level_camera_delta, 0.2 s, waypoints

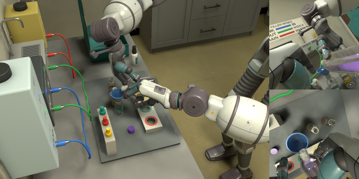R -5 752 854, 72 53 -46, -27 81 52, 46, tips 22 25 153, 30 91 154, 6 91 155. L -23 764 772, -65 73 22, 70 68 -20, 20, tips 22 -30 153, 23 -87 154, 9 -54 93. Base. Camera 901, -1 67 74, 100 2 0

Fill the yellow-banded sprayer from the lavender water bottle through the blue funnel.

R500499500500500500485t503538489i499474493m501486496 L500500500500500500499t500500500i500500500m500500500 B500500500
